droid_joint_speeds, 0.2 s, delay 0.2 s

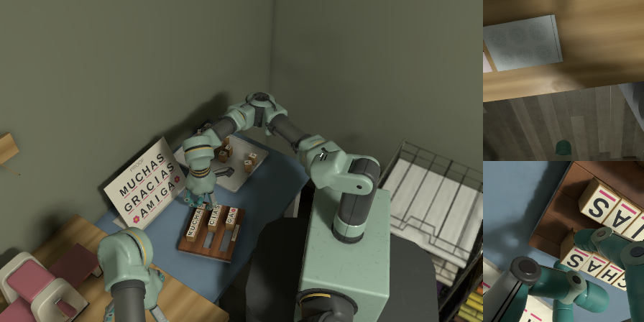R joints 84 48 -78 119 -134 122 118, 434 -221 59, 2 -1 -100, 0 100 -1, 29, tips 0 27 106, 17 9 147, -18 9 147. L joints 126 47 -100 111 -102 120 -67, 412 226 248, 0 0 -100, 0 -100 0, 142, tips 0 82 147, 71 -41 147, -71 -41 147. Torso joints 256. Base. Camera 119 580 1161, 16 -66 -73, -97 -23 0

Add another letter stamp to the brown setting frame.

[0.00, 0.00, 0.00, 0.00, 0.00, 0.00, 0.00, 0.91, 0.000, 0.000, 0.000, 0.000, 0.000, 0.000, 0.000, 0.000, 0.000, 0.00, 0.00, 0.00, 0.00, 0.00, 0.00, 0.00, 0.00, 0.000, 0.000, 0.000, 0.000, 0.000, 0.000, 0.000, 0.000, 0.000, 0.000, 0.000, 0.000, 0.00]
